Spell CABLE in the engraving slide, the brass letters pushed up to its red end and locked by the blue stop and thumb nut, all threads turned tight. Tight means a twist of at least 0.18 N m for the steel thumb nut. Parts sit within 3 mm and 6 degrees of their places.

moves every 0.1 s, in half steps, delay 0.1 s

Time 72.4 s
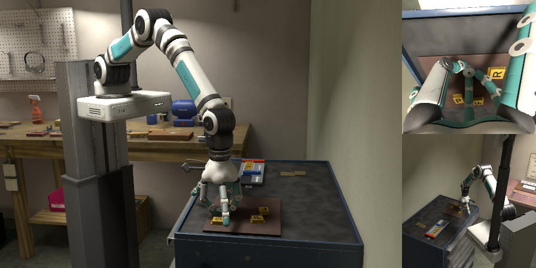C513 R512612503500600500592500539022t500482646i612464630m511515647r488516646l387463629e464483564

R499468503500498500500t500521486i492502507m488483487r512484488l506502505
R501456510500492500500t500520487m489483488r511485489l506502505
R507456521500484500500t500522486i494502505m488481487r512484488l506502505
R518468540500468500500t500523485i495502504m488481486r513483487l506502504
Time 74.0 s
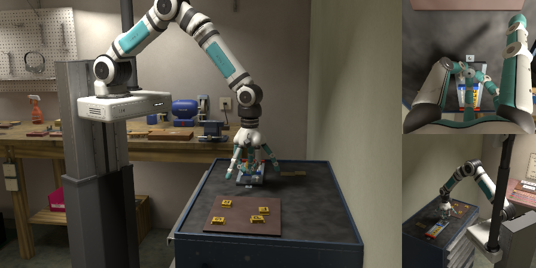C513 R540603562500600500450500587019t500483645i600467640m510515646r489515645l411471645e477466595

R533500571502440499500
R521504548502458499500
R510508528502476499500
R502506512502490499500
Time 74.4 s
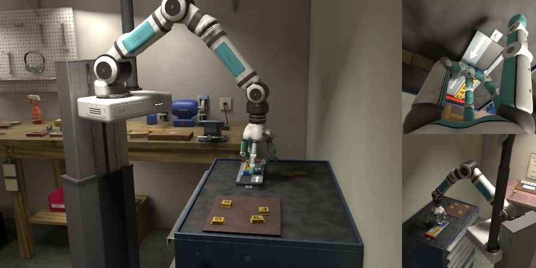C513 R548604579499600500416500554019t500483645i600467640m510515646r489515645l411471645e482468603

hold
hold
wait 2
R497498499499500498500
hold
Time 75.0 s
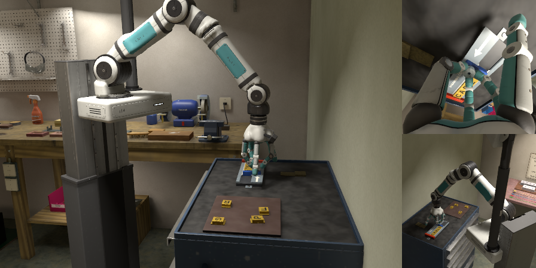C513 R549604580499600500415499552019t500483645i600467640m510515646r489515645l411471645e482468603

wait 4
R496496499
hold
Rm488479485r512482487
hold
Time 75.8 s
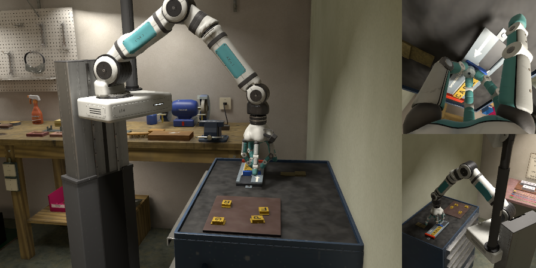C513 R549604580500600500415500552019t500483645i600467640m510515646r489515645l411471645e482468603

hold
R497504499
R497510499500502500500
R497510499500506500500
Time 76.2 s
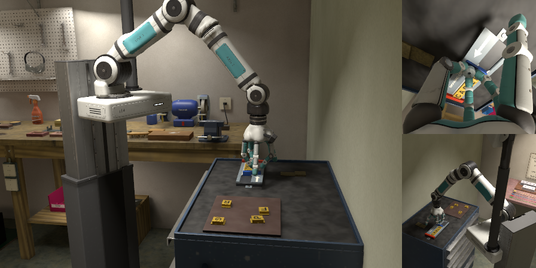C513 R549605580500600500415500552019t500483645i600467640m511514646r489515645l411471645e483468603

R498506501500512500500
R498502501500532500500
R496500499500554500500
R496498499500578500500m485481485
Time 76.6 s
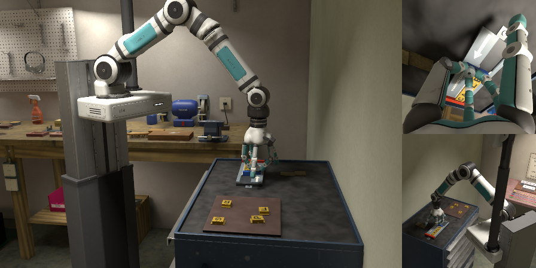C513 R549607580500600500421500562019t500483645i600467640m512514646r489515645l411471645e483469603

R496500499500592500500
R496500499500590500500
R496500499500580500500
R498500501498560501500
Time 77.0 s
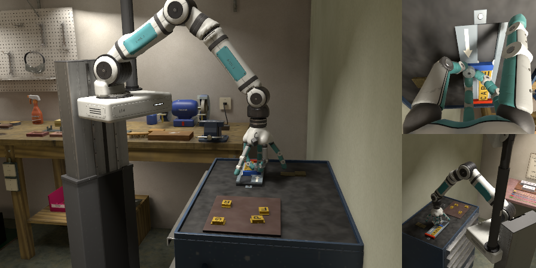C513 R549607580500600500478500598019t500483645i600467640m510514646r489514645l411471645e483469602

R498500501498538501500
R498500501500518500500
hold
hold
